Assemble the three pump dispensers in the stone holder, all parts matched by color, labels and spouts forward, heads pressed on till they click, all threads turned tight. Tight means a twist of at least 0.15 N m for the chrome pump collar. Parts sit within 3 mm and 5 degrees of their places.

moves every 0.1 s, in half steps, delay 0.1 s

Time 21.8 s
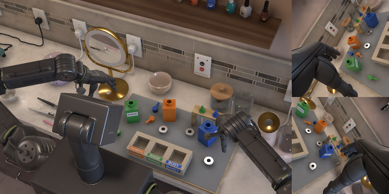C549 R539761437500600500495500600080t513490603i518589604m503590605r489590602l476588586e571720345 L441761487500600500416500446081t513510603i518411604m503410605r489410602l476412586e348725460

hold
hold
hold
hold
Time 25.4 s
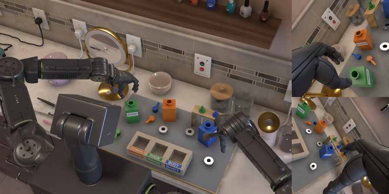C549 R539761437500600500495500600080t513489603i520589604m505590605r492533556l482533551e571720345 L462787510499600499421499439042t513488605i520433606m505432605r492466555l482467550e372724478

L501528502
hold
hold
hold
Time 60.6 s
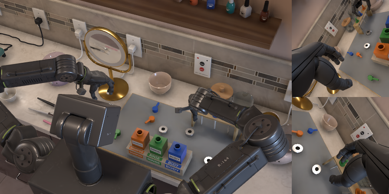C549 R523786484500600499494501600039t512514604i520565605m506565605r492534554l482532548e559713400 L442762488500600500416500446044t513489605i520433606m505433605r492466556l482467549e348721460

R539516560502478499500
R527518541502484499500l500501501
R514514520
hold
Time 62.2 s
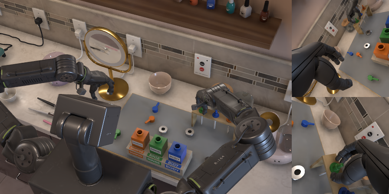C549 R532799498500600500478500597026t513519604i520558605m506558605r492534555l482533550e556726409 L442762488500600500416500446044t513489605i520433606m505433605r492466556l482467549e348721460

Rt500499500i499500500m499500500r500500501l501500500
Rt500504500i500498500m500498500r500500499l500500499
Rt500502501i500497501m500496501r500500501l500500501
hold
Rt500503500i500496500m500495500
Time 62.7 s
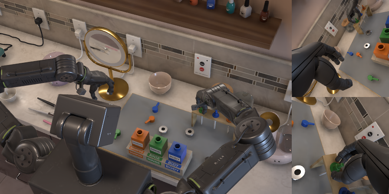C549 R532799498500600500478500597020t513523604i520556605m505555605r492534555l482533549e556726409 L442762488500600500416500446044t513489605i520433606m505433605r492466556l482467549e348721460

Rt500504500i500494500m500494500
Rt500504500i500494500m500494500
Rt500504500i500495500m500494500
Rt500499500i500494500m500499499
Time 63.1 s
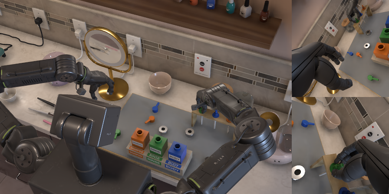C549 R532799498500600500478500597010t513526604i520550606m506549606r492534556l482533550e556726409 L442762488500600500416500446044t513489605i520433606m505433605r492466556l482467549e348721460

Ri500494500
Rt500503499i500498499m500496498
Rt500509498i499498498m499494498r500500498l501500499
Ri499497498l501500498
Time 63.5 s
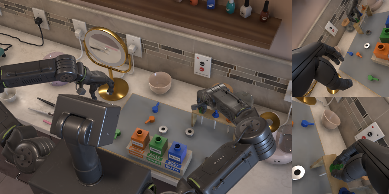C549 R531799498500600500478500597009t513525605i520546606m506548606r492534556l482533550e556726409 L442762488500600500416500446044t513489605i520433606m505433605r492466556l482467549e348721460

R500496496r500500497
R501480497l500500498
R501458497m500494498r500500498l500500498
R499430498r500500498l500500498
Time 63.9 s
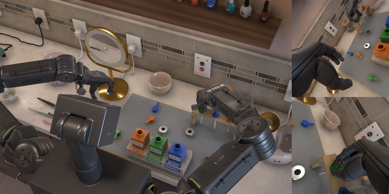C549 R532798498500600500478500597007t513527605i520546606m505547606r492534553l482533548e556726408 L442762488500600500416500446044t513489605i520433606m505433605r492466556l482467549e348721460

R499408496
R495390493500498500500r500500498l500501498e502456484
R491384488500494500500e501450480
R466400468500486500500e503452475
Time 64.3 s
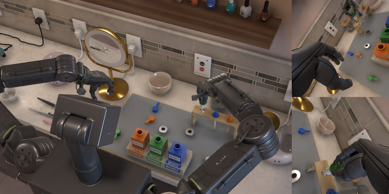C549 R531784498500600501478499597007t513527605i520546605m505547606r492534551l482533546e557720406 L442762488500600500416500446044t513489605i520433606m505433605r492466556l482467549e348721460

R438426447500480500500t500508498m500494497r500501499e507458469
R416452430500474500500t500509498r500501499l500500499e509466468
R406470421500472500500t500510497i499496498m500493496r500501498l500501498e508470471
R403482418498472501500e504476477
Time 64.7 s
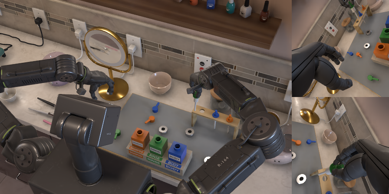C549 R523769491500600501467499595007t513527605i520546605m505547606r492534550l482534545e558712400 L442762488500600500416500446044t513489605i520433606m505433605r492466556l482467549e348721460

R403490418498472501500i499497499r500501498e502478482
R403496418498472501500e499482487
R405502417498474501500e497484493
R411508421498474501500e492486501
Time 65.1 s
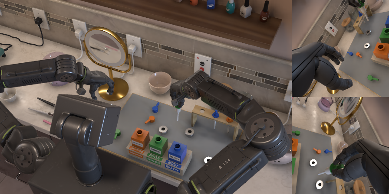C549 R506767477500600501452499588007t513527605i520546605m506547606r492535547l482535543e559707396 L442762488500600500416500446044t513489605i520433606m505433605r492466556l482467549e348721460

R421514430498478501500
R442520450499482503500
R462526468499488503500
R482520481
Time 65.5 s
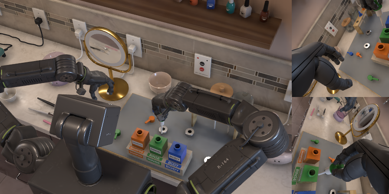C549 R492768465501600501440500580007t513527605i520546605m506547606r492536547l482535543e557704396 L442762488500600500416500446044t513489605i520433606m505433605r492466556l482467549e349721460

hold
hold
hold
R499500498
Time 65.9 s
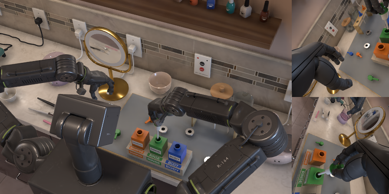C549 R489771463500600500438500579007t513527605i520546605m506547606r492536547l482535543e557705397 L442762488500600500416500446044t513489605i520433606m505433605r492466556l482467549e349721460

hold
R498500501502500495500
R494502502505500491500
R494508500505500491500
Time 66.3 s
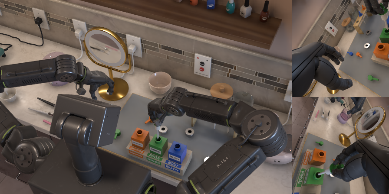C549 R489771464501600501438500579007t513527605i520546605m506547606r492536547l482535543e557705398 L442762488500600500416500446044t513489605i520433606m505433605r492466556l482467549e348721460

R495514498
R499526496
R501538497
R503552497e498522518
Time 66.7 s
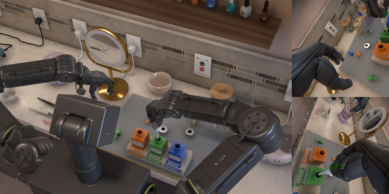C549 R488775464504600503438501579007t513527605i520546605m506547606r492536547l482535543e556705399 L442762488500600500416500446044t513489605i520433606m505433605r492466556l482467549e348721460

R501558497
R500558496
R499556496
R501548497
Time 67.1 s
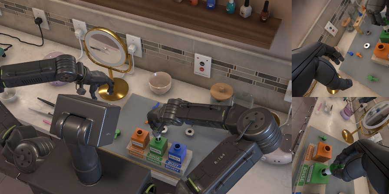C549 R488785464504600502438501579007t513527605i520546605m506547606r492536547l482535543e556709403 L442762488500600500416500446044t513489605i520433606m505433605r492466556l482467549e349721460

R501540497
R501530497
R500524496
R501520497
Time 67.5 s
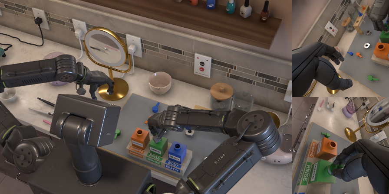C549 R488792464504600502438501579007t513527605i520546605m506547606r492536547l482535543e556715405 L442762488500600500416500446044t513489605i520433606m505433605r492466556l482467549e348721460

R501516497t499511497i500498499m499492496
hold
hold
hold
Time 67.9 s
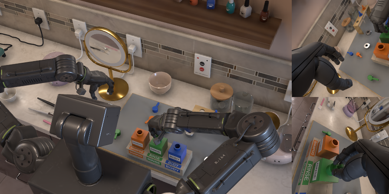C549 R489794464504600503438500579007t513527605i520546605m506547606r492536547l482535543e556717406 L442762488500600500416500446044t513489605i520433606m505433605r492466556l482467549e348721460

R500500496500502500500t500505499i500499500m500496498
R501500497500504500500t500499500i499500500m500499500
R501498497i500501500m500501500
R499494498t500499500i500502500m500502500
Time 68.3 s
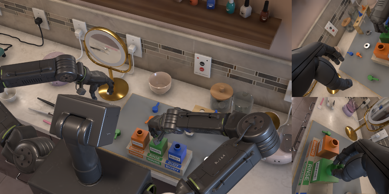C549 R489794464504600502439501580009t513526605i520547605m506547606r492536547l482535543e557718406 L442762488500600500416500446044t513489605i520433606m505433605r492466556l482467549e348721460

R499478498t500498500i500503500m500503500e495478498
R504460499500502500500t500497500i500503500m500503500
R523450508500508500500t500493500i500510500m500510500r500500501l500499502
R549450520501516502500t500491499i500512500m500512499r500499505
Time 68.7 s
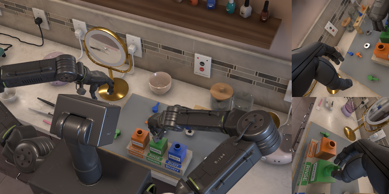C549 R489790464504600502440501580015t513523605i520550605m506551606r492536547l482535543e556715405 L442762488500600500416500446044t513489605i520433606m505433605r492466556l482467549e348721460

R576462535499524503500t500494499l501498505
R597476545499528503500t500498500r500499503l500500503
R609488552499532503500r500500502l500500503e518502474
R613492552501532502500r500500502e515506479
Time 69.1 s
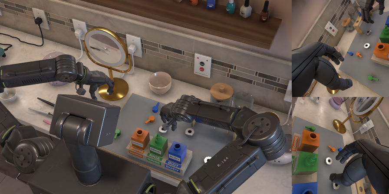C549 R502784471503600501452501588032t513516604i520561605m506562605r492534552l482534547e559711399 L442762488500600500416500446044t513489605i520433606m505433605r492466556l482467549e348721460

R611496553501532502500e512510487
R613500552501534502500r500500502l500500501e510516492
R611506553501534502500r500499502l501499502e505520502
R610510551500532500500
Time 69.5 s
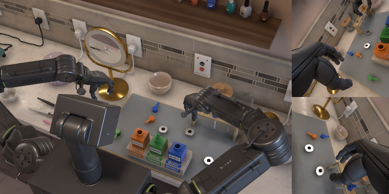C549 R522784481501600500471500596032t513517605i520561605m506562605r492534554l482534549e561713396 L442762488500600500416500446044t513489605i520433606m505433605r492466556l482467549e348721460

R603514548500530500500
R590516542500528500500
R568520531500522500500
R545522521500516500500
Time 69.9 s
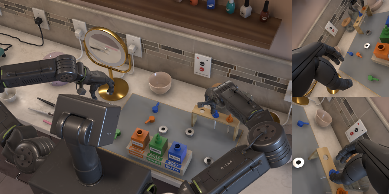C549 R540786489500600499489501599032t513517605i520561605m506562605r492533556l482533550e562717397 L442762488500600500416500446044t513489605i520433606m505433605r492466556l482467549e348721460

R523516510
hold
R501502497502502499500
hold
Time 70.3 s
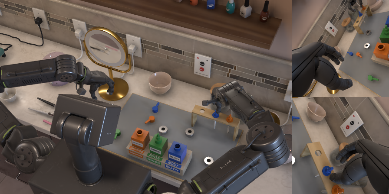C549 R544789491500600499494501600032t513517605i520561605m506562605r492533556l482533550e562720399 L442762488500600500416500446044t513489605i520433606m505433605r492466556l482467549e348721460

hold
hold
R498520501t500504500i500497500m500498500
R498540501t500504499i500498500m500499500
